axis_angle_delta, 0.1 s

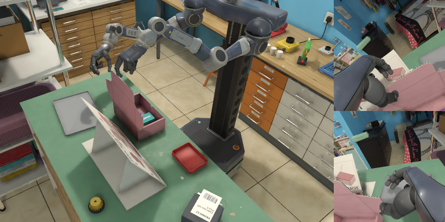R 705 -226 221, 28 74 -61, 94 -35 0, 40, tips 15 19 124, 24 75 125, 6 74 125, -10 40 66, -22 39 60. L 719 -16 325, 18 -3 -98, -97 13 -18, 40, tips 15 -22 124, 23 -77 125, 6 -77 125, -10 -40 66, -21 -39 59. Base. Camera 1345 865 1068, -53 -53 -67, -72 69 3

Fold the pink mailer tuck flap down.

right position: 0.0 0.0 0.0; rotation: -0.60 -0.01 0.80 0.1; gripper: 4.0; thumb: 0.0 0.0 0.0; index: 0.0 0.0 0.0; middle: 0.0 0.0 0.0; ring: 0.0 0.0 -0.1; little: 0.0 -0.1 -0.1
left position: 1.6 -1.0 0.9; rotation: 0.02 -0.95 -0.31 1.6; gripper: 3.3; thumb: 0.1 -0.6 -0.1; index: 0.0 0.5 0.0; middle: 0.0 0.4 0.0; ring: 0.0 0.0 -0.1; little: 0.1 0.0 0.0
base: 0.0 0.0 0.0
